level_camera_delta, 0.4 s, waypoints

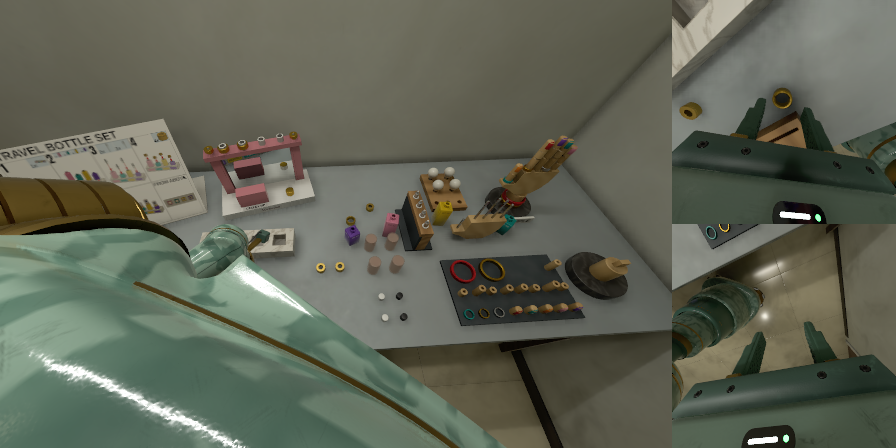R 479 392 -45, -1 100 0, 100 0 -7, 54. L -210 611 218, 0 100 0, 74 0 -67, 50. Base. Head 35 56. Camera 664, 0 83 56, 100 0 0

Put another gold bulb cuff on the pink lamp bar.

R500500500 L499537504500500499500 B500500500 E500500
